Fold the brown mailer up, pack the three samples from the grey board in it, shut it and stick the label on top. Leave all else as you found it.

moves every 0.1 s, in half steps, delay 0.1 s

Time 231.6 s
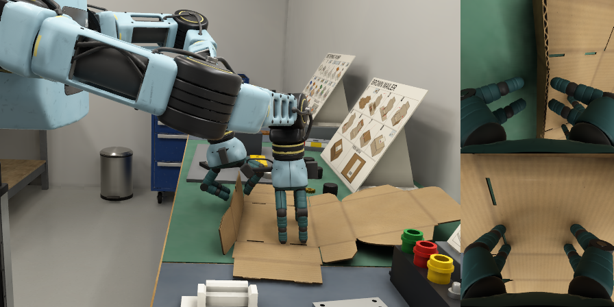C513 R532584476511599498507501600098t518444631i519558630m481554632r481446632e489517411 L507582508531595498595469491033t519524609i519475610m481476609r481524609e472495574

R498526496i500497501 L506506494501500516500t500495500i500505500m500505500r500495500
Ri500496501 L509508493500500522500i500504501
R498528496t500503501 L509508491500500522500t500497499i500505498m500505498r500496499
Rt500504501i500495502 L507508490501500518500t500498501i500502501m500502501r500499501
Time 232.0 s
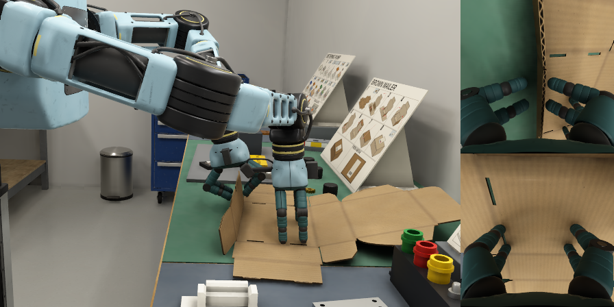C513 R532584476511599499507501600098t518444631i519558630m481554632r481446632e489517411 L508583507523597498597477491023t519520609i519480609m481481609r481519608e474495572

R498526496502498496500 L504510494501500512500t500496501i500505501m500504501r500496501
Ri500494502 L504510496t500496501i500504501m500503501r500496501
Rt500505501i500493502 L504510498t500495500i500505500m500504500r500496500
L504510498t500495500i500505500m500504500r500495500
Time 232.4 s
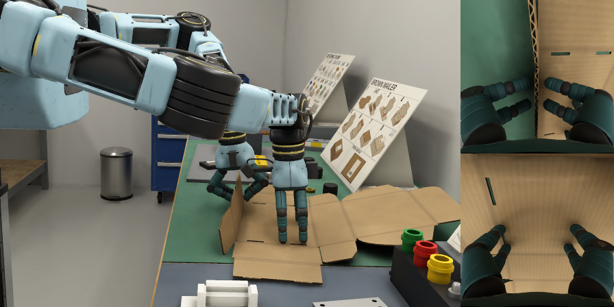C513 R532584476511599499507500600098t519444631i519558630m481554632r481446632e489517411 L509584506517599498598483491014t519515609i519485609m481485609r481515609e475496571

R498522496i500492502 L502510498t500496498i500506497m500506497r500495497
R498508496500500498500t500506501 L502508498500500502500t500498500i500502500m500502500r500498500
R498494496t500506502i500491503 Lt500495501i500504501m500504501r500496501
R500476496498500498500t500506502i500490503 L502502498500500504500t500496501i500504501m500503502
